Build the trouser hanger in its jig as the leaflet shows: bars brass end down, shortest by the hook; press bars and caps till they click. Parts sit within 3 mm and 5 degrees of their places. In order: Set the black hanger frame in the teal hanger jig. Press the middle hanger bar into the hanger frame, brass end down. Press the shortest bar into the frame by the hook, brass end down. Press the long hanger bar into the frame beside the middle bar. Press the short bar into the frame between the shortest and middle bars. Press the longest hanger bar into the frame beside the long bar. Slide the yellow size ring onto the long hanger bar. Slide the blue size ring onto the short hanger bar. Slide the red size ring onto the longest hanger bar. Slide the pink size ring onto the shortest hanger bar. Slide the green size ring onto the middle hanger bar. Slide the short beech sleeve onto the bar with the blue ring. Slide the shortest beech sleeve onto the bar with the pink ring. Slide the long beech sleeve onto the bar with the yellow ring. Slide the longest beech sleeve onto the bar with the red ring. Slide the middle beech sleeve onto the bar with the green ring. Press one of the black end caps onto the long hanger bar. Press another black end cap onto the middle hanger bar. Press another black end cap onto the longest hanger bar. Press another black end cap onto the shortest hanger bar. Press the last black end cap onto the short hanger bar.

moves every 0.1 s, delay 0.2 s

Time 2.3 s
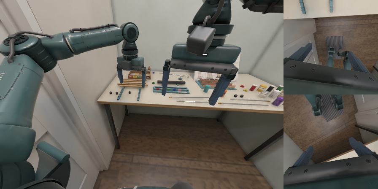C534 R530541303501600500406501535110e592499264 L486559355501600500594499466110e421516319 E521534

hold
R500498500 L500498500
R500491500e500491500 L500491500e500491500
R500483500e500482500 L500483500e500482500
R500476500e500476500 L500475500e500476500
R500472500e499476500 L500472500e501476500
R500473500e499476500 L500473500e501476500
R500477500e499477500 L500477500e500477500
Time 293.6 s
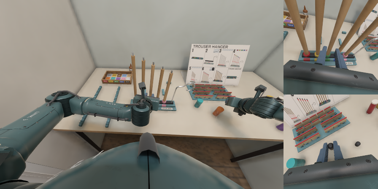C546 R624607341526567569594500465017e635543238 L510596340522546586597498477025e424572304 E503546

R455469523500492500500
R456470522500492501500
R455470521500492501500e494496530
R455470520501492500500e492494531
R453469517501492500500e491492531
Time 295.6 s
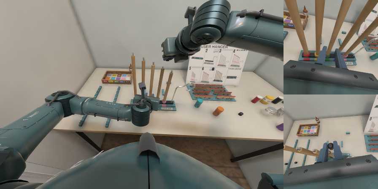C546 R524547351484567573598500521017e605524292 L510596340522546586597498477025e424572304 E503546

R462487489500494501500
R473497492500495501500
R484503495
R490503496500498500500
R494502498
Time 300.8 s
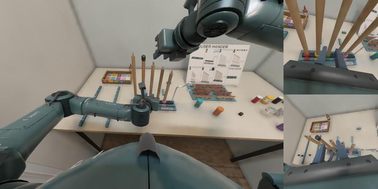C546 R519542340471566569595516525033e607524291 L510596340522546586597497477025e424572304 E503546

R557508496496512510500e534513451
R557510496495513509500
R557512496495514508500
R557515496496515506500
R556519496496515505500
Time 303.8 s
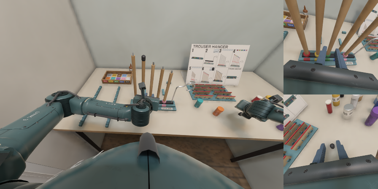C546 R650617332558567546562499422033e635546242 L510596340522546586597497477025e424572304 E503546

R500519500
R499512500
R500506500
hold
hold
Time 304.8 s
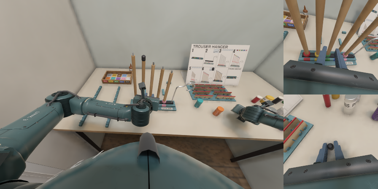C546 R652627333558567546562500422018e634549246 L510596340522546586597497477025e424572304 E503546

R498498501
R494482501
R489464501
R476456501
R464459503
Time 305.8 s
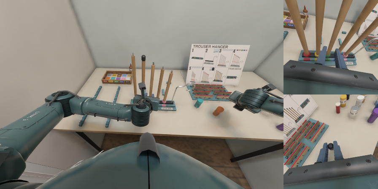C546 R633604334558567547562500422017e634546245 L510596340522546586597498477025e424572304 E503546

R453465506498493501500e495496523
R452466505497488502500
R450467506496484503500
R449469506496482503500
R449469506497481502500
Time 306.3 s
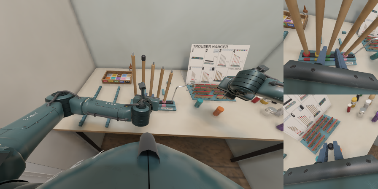C546 R606583336551569551572499430017e632545255 L510596340522546586597498477025e424572304 E503546

R448470506498481502500
R447471506498481502500
R447473506499481502500
R446474506500481502500
R445475506500481501500e482487529
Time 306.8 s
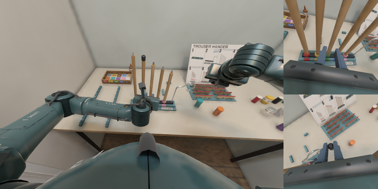C546 R579568339529574561591499458017e627542267 L510596340522546586597498477025e424572304 E503546

R444475506500481501500e481487530
R444476506501481501500e479489529
R444478505502481501500
R443478505503481501500
R442477505504481501500
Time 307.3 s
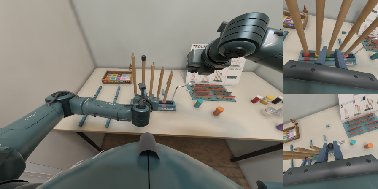C546 R550555341506573568600501491017e617536282 L510596340522546586597498477025e424572304 E503546

R442479505504481500500
R445481505504481500500
R456490504504485501500
R469499502504490501500
R481504501503493500500
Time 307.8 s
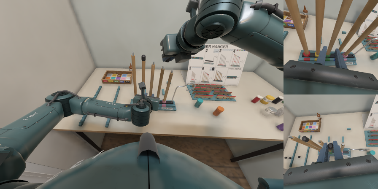C546 R521544343482569570597500524017e602531295 L510596340522546586597497477025e424572304 E503546

R488504501501495500500
R493502501
R497501500500499500500
R499500500
hold
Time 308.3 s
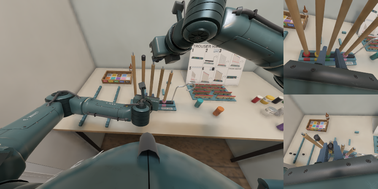C546 R513546343476567570594500533017e598532299 L510596340522546586597498477025e424572304 E503546

hold
R498502506
R496503512
R494504515
R495504515
R497505509
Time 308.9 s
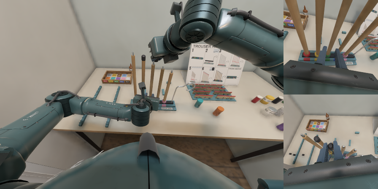C546 R512546346476567570594500533017e596533299 L510596340522546586597498477025e424572304 E503546

R499506503
R500508500
R500509500
R500506500
hold
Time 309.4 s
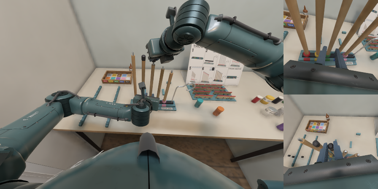C546 R511549350476567570594500533017e595534300 L510596340522546586597498477025e424572304 E503546

hold
R500504500
R500507500
R500508500
R500508500500500500500
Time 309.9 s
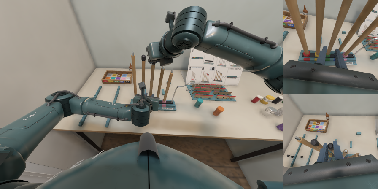C546 R511551350475567570594500533017e595535300 L510596340522546586597498477025e424572304 E503546

R500510500
hold
R500505501
R500500501
R500498501
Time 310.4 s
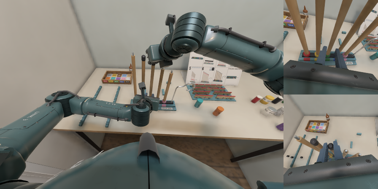C546 R510552350475565571594500533017e596537300 L510596340522545586597498477025e424572304 E503546

R500497501
hold
hold
R500497499
hold
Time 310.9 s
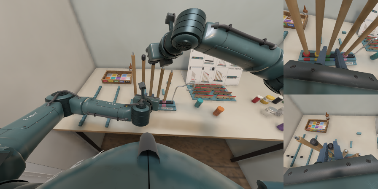C546 R511552350475567570594500533017e595536300 L510596340522546586597498477025e424572304 E503546

hold
hold
R500500499500500500516 L500511491
R500502499 L499522481
L499530474
R501501498 L499531473e503518490
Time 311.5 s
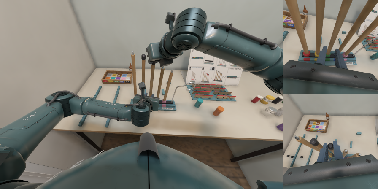C546 R510551350475567570594500533020e595536300 L510597339522546586597497477025e424573303 E503546

R502493485500499500500 L499529474e503516491
R500488471500498500500 L499524478e503514491
R486502468500495500500 L499515487
R470520474500492500500 L500506496
R460534480499490500500
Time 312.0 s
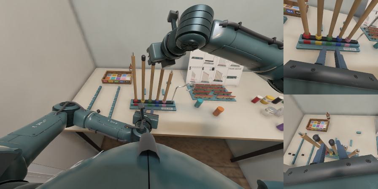C546 R511549344474567570594500535033e597535299 L509612326522546586597497477025e425583298 E503546

R460535483500489500500 L500500500
R462533483500490500500
R467528486500492500500
R479517491500495500500
R493506497
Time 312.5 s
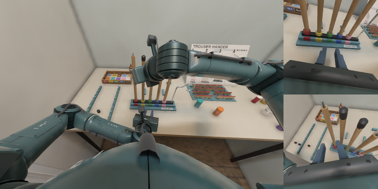C546 R493564332463567565587500549033e587541304 L509614325522546586597497477025e426584298 E503546

hold
hold
hold
hold
B500498503
B501492513
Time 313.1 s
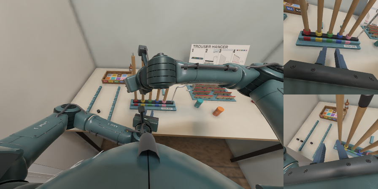C546 R488568330460567563585500553033e583544306 L509614325522546586597497477025e426584298 E503546

B501484526
B501477539
B502471549
B503468555
B503467557
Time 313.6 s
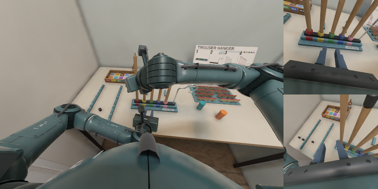C546 R488568330460567563585500553033e583544307 L509614325522546586597497477025e426584296 E503546

B502469553
B502472548
B501479537
B501487524
B500494511
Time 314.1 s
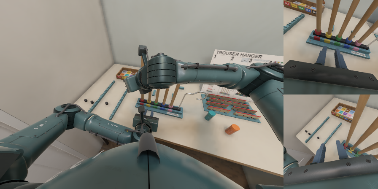C546 R488568330460567563585500553033e583544306 L509613325522546586597497477025e425584298 E503546

hold
hold
hold
hold
hold
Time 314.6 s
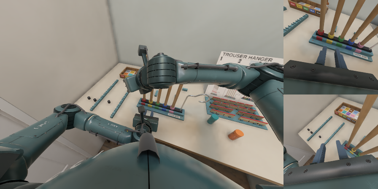C546 R488568330460567563585500553033e583544306 L509613325522546586597497477025e426584298 E503546

R483497509500497500500
R465496519500494500500
R453500525500492500500
R452508525500491500500
R454519523500490500500
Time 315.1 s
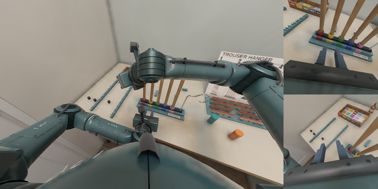C546 R479567335457567561582500557033e578543307 L509613325522546586597497477025e426584298 E503546

R458529521500490500500
R464539518500491501500
R469544515500491501500
R473548513501491501500
R476549512501491500500
